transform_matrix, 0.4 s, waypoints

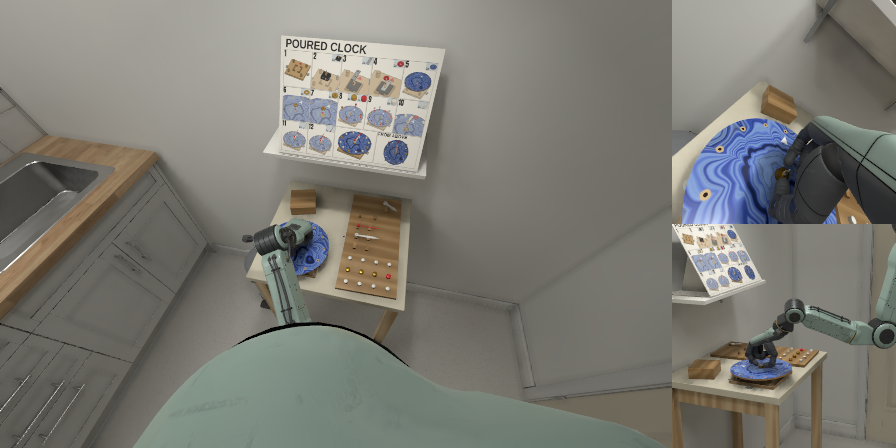R 618 -40 44, 3 -3 -100, 79 -61 5, 10, tips 22 35 129, 23 77 130, 8 52 89, -13 48 80. Base. Head -17 53. Camera 101 -22 822, 58 -18 -80, -30 -96 0
matrix: 0.606 0.795 0.033 0.618 0.795 -0.605 -0.032 -0.040 -0.006 0.045 -0.999 0.044; gripper: 0.010; thumb: 0.022 0.035 0.129; index: 0.023 0.077 0.130; middle: 0.008 0.052 0.089; ring: -0.013 0.048 0.080
base: 0.000 0.000 0.000
head: -0.300 0.920

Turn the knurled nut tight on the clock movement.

matrix: 0.131 0.990 0.045 0.620 0.991 -0.131 -0.010 -0.040 -0.004 0.045 -0.999 0.044; gripper: 0.011; index: 0.024 0.077 0.130
head: -0.298 0.920
